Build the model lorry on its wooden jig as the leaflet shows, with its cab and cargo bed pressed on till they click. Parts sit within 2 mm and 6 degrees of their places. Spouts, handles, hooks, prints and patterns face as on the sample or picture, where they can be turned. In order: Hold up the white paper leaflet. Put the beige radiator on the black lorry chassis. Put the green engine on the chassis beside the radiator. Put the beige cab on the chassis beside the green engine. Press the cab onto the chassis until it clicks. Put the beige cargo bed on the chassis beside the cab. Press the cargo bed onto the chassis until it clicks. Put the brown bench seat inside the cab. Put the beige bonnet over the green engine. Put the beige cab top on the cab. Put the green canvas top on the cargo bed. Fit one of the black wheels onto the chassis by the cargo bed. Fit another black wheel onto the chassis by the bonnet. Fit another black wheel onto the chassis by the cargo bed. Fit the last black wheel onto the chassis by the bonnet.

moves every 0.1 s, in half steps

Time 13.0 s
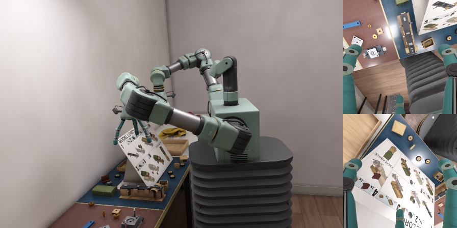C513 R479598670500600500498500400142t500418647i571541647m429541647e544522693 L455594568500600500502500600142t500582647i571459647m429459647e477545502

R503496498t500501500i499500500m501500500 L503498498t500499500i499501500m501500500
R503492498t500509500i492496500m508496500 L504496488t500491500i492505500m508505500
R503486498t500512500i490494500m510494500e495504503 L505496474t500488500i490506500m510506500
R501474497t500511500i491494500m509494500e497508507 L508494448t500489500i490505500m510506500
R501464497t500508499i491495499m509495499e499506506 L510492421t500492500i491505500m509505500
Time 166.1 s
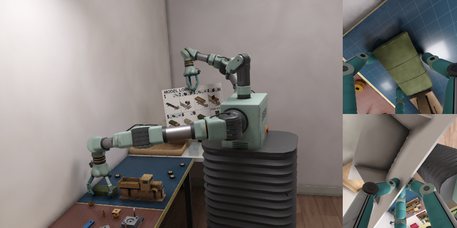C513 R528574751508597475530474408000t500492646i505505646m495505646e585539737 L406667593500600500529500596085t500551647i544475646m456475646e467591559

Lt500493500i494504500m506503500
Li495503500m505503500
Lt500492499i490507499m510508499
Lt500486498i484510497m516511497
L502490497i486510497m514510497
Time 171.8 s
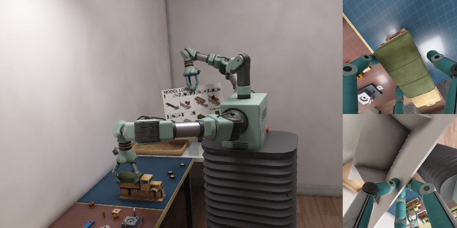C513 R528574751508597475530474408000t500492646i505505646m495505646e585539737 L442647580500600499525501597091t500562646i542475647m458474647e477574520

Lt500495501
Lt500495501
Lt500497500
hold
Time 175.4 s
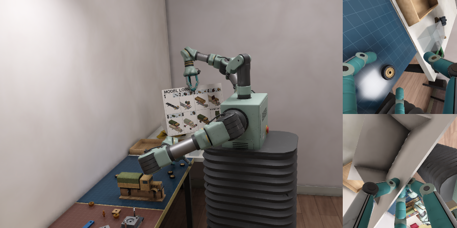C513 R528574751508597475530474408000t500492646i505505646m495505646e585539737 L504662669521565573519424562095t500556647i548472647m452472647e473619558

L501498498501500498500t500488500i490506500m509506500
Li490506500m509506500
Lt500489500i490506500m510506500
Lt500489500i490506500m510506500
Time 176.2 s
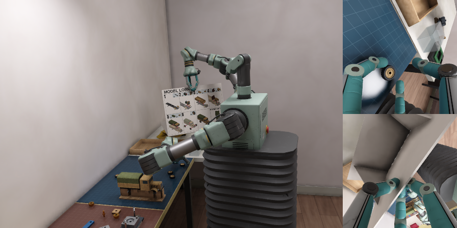C513 R528574751508597475530474408000t500492646i505505646m495505646e585539737 L504662669522564574518423562052t500534646i529483647m470483647e473619558

Lt500492498i491505497m510506497
Lt500498499i497502499m503502499
Lt500502501i502499501m498499501
L502500497
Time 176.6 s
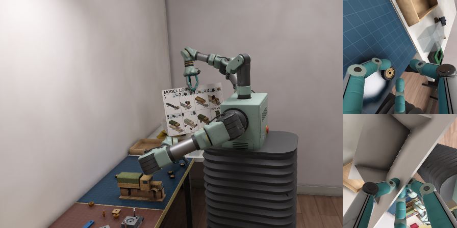C513 R528573751508597475530474408000t500492646i505505646m495505646e585539737 L504662669522564574518423562042t500530646i525486645m475486645e473619558

L502506497e499498504
L502512497
L502516497
L502514497
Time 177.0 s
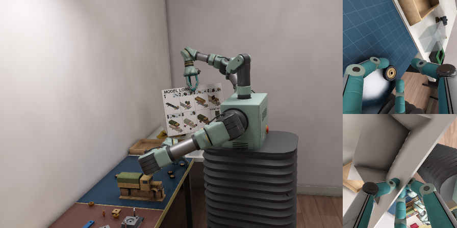C513 R528574751508597475530474408000t500492646i505505646m495505646e585539737 L504664669522564574518423562047t500532647i527484646m473485646e473620558

L502512497
hold
hold
L501500498
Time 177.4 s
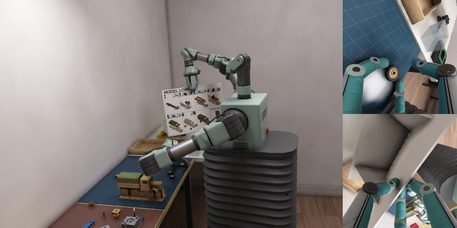C513 R528573751508597475530474408000t500492646i505505646m495505646e585539737 L504666669522564574518423562047t500532647i527484646m473485646e473621558

hold
hold
Lt500496500i497501500m503502500
Lt500489500i491505500m509505500
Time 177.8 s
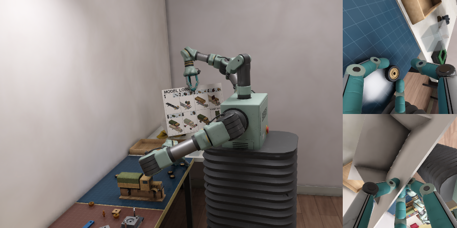C513 R528573751508597475530474408000t500492646i505505646m495505646e585539737 L504666669522564574518423562043t500530647i526485646m474486646e473621558

L502500497t500496499i496502499m504502499
Lt500493498i491505497m510505497
Lt500491496i487507494m513507494
hold
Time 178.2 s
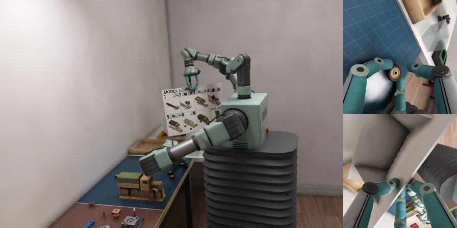C513 R528574751508597475530474408000t500492646i505505646m495505646e585539737 L504666669522564574518423562027t500519644i522491645m479491645e473621558

Lt500495498m512505495
L501494498
L502478504
L503458510i488502496
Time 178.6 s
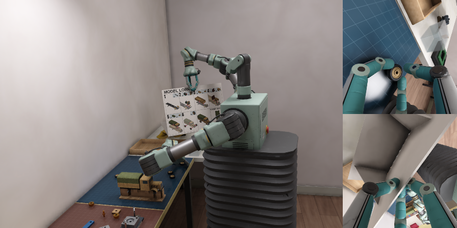C513 R528573751508597475530474408000t500492646i505505646m495505646e585539737 L504665670522564574518423562025t500516643i522492645m479493645e473621558

L502428517
L498404516
L483384490498496496500
L467378455494490491500e477410460
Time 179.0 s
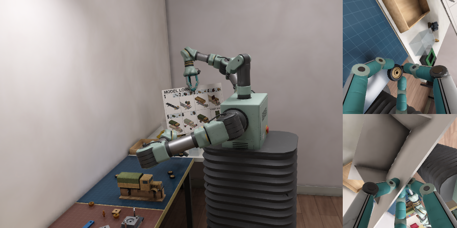C513 R528574751508597475530474408000t500492646i505505646m495505646e585539737 L502651671521564573517424562025t500516643i522492645m479493645e471613561

L453388417489474474500e486420419
L445402393484462458500
L442422378481450446500
L441436373480444437500
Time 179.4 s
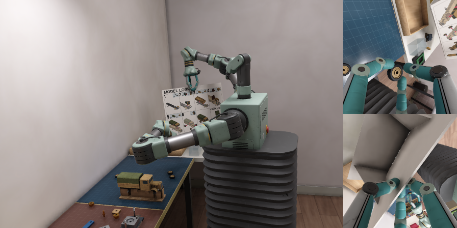C513 R528573751508597475530474408000t500492646i505505646m495505646e585539737 L493636655520566572487429569025t500516643i522492645m479493645e469602546

L440448370479440434500
L439458369479438434500
L439464369478438433500
L439470369478436433500
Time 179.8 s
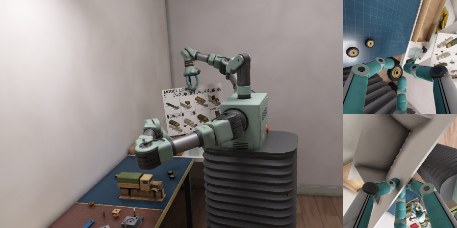C513 R528574751508597475530474408000t500492646i505505646m495505646e585539737 L483630635520567571441450564025t500516643i522492645m479493645e475599525

L439476369479436432500
L436480369479434432500
L436486369479434432500e555478414
L438490370479434432500e555472421
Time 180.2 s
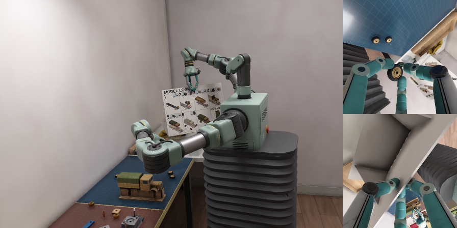C513 R528573751508597475530474408000t500492646i505505646m495505646e585539737 L473627615520568571409485540025t500516643i522492645m479493645e484596508

L436496372479432432500e552474431
L437498375477432430500e548484443
L436506376477430430500e541486453
L436510379477430430500e535490464
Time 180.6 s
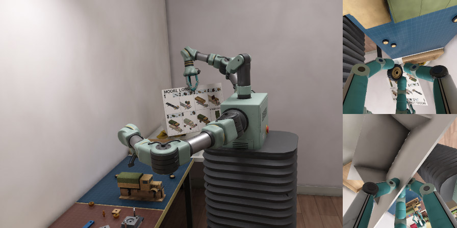C513 R528573751508597475530474408000t500492646i505505646m495505646e585539737 L463628595519569570403524503025t500516643i522492645m479493645e492592498

L436520382477430430500
L436524386477430430500
L436534389479428429500
L435546396479428429500
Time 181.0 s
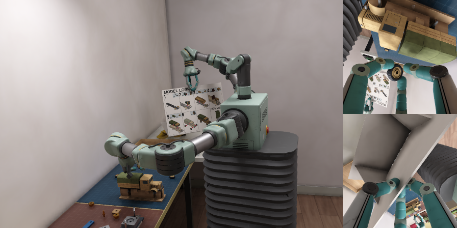C513 R528573751508597475530474408000t500492646i505505646m495505646e585539737 L452632577519570569426556464025t500516643i522492645m479493645e497591493

L434560408479426429500
L437578425479428432500
L442594451481438443500
L451608475484452455500
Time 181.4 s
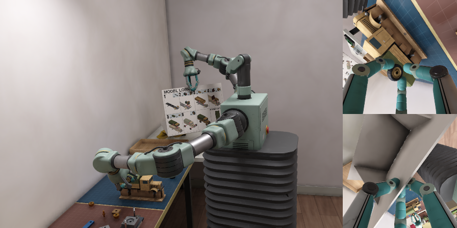C513 R528573751508597475530474408000t500492646i505505646m495505646e585539737 L442645566519570569468571437025t500516643i522492645m479493645e495594495

L464604501489470472500
L477592518494484485500
L489572524
L495552524
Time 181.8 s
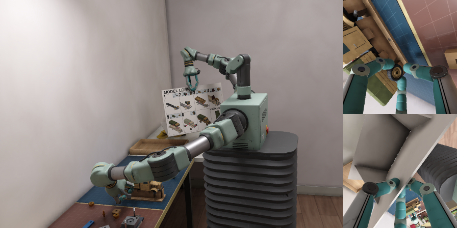C513 R528573751508597475530474408000t500492646i505505646m495505646e585539737 L438659568519571568481571432025t500516643i522492645m479493645e490600501

L501530516500498500500
L501514508
hold
hold
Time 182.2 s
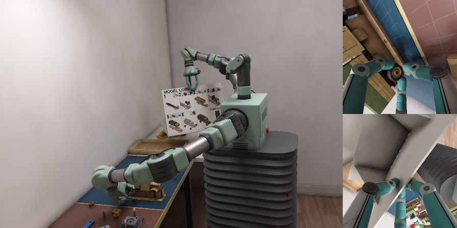C513 R528573751508597475530474408000t500492646i505505646m495505646e585539737 L437662570519571568482571432025t500516643i522492645m479493645e489602502

hold
hold
hold
L503496500
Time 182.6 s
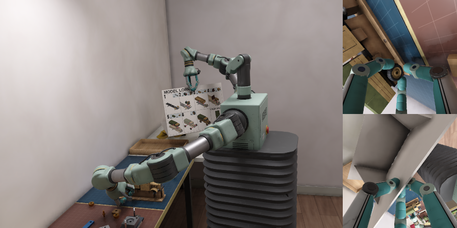C513 R528573751508597475530474408000t500492646i505505646m495505646e585539737 L437662570519571568482571432025t500516643i522492645m479493645e489602503

hold
L503496500
hold
hold
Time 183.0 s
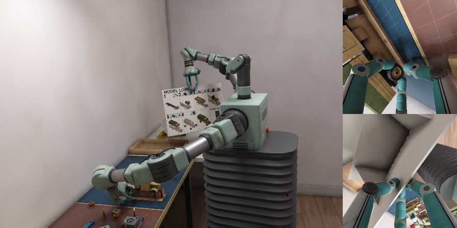C513 R528573751508597475530474408000t500492646i505505646m495505646e585539737 L437662570519571568482571432025t500516643i522492645m479493645e489602503

hold
hold
hold
hold
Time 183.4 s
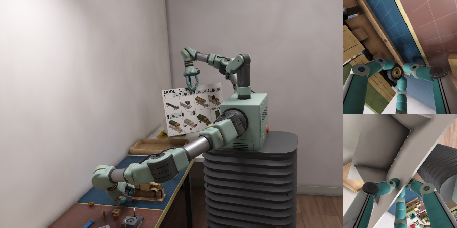C513 R528573751508597475530474408000t500492646i505505646m495505646e585539737 L437662570519571568482571432025t500516643i522492645m479493645e489602502

hold
hold
hold
hold
